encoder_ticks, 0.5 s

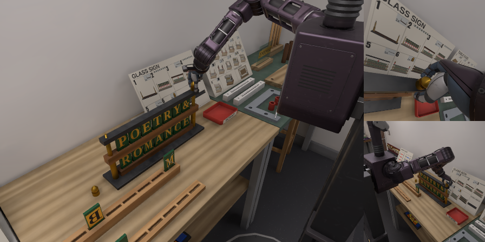R joints 107 24 -137 104 60 -66 128, 531 -136 222, -1 0 -100, 81 -59 -1, 37, tips 13 14 104, 20 64 106, 5 64 105, -9 34 55, -18 32 50. Torso joints 858. Base. Camera -36 652 729, 51 -64 -58, -78 -62 -1
3260,2316,494,3229,2730,1294,3507,37,13,14,104,20,64,106,5,64,105,-9,34,55,-18,32,50,858,0,0,2048

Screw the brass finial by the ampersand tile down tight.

3169,2520,631,3278,2550,1480,3035,37,12,15,104,20,65,106,5,64,105,-9,33,55,-17,33,49,860,0,0,2048
